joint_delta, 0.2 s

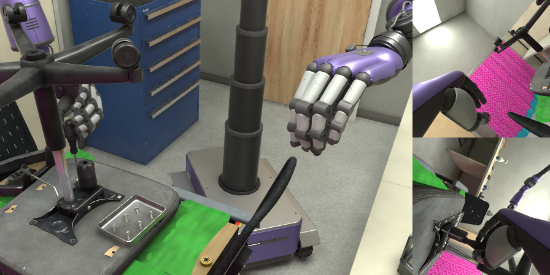R joints -34 84 -44 96 -114 -67 97, 431 -731 916, 94 -25 -23, 28 96 8, 26, tips 27 55 217, 37 106 219, 7 109 219, -22 104 212, -48 107 191. L joints 75 1 -89 47 -43 21 105, 952 -255 1123, 31 -46 -83, -19 83 -53, 30, tips 26 -54 218, 37 -110 219, 7 -110 219, -22 -111 213, -48 -115 191. Torso joints 688. Camera 1647 -705 1605, -81 26 -52, 29 96 2

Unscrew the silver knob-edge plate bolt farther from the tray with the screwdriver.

R486485510556609499410485t504528491i499480493m500496498r501497499l500501500 L500500500500500500499501t500500500i500500500m500500500r500500500l500499500
